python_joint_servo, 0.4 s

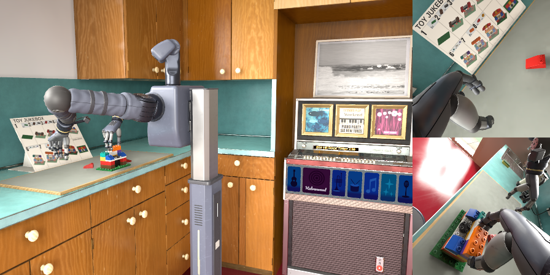R joints 99 37 -105 115 107 -44 -24, 412 -13 115, 0 0 -100, -5 100 0, 57, tips 15 8 124, 23 80 125, 6 80 125, -10 43 56, -22 42 51. L joints 109 64 -120 120 63 -47 49, 510 238 101, 0 0 -100, -95 33 0, 53, tips 15 -13 125, 23 -81 126, 6 -81 125, -10 -40 66, -21 -39 59. Torso joints 743. Base. Camera -809 1490 413, 42 -90 -13, -91 -42 -1
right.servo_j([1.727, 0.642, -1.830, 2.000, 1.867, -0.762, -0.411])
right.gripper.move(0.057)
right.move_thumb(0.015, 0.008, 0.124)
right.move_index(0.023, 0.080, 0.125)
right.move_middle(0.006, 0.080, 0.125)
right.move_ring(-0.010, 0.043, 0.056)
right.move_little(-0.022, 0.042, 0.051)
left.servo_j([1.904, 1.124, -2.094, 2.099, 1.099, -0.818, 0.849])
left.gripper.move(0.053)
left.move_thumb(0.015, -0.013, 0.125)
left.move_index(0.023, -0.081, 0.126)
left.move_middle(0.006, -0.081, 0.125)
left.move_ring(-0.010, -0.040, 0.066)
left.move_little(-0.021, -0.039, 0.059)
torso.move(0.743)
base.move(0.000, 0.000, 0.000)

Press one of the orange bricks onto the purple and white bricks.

right.servo_j([1.743, 0.648, -1.815, 2.005, 1.883, -0.783, -0.406])
right.gripper.move(0.064)
right.move_thumb(0.015, 0.003, 0.124)
right.move_index(0.023, 0.084, 0.125)
right.move_middle(0.006, 0.083, 0.125)
left.servo_j([1.904, 1.125, -2.094, 2.100, 1.097, -0.818, 0.851])
left.move_index(0.023, -0.080, 0.126)
left.move_ring(-0.010, -0.040, 0.067)
